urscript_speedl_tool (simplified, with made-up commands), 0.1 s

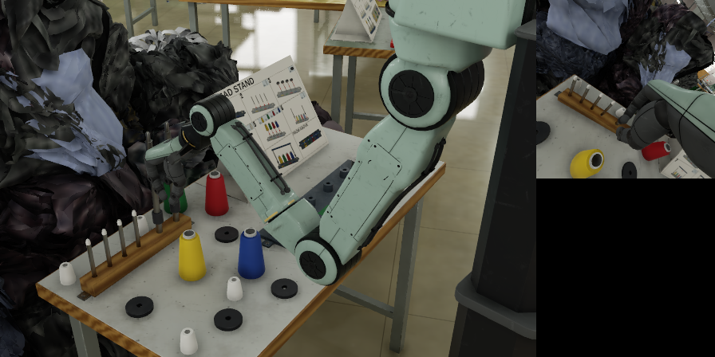R -230 744 1181, -3 100 3, -79 -4 62, 1, tips 20 39 147, 22 67 148, 8 52 88, -13 49 78. Camera 1695, -1 51 86, 100 1 0

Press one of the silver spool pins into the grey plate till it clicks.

speedl(in_tool([0.214, 0.106, 0.031, 0.00, 0.00, 0.00]), a=5)
rq_move(255)
set_thumb([0.003, 0.110, -0.028])
set_index([0.015, -0.103, -0.040])
set_middle([0.000, 0.000, -0.044])
set_ring([0.003, 0.000, -0.039])
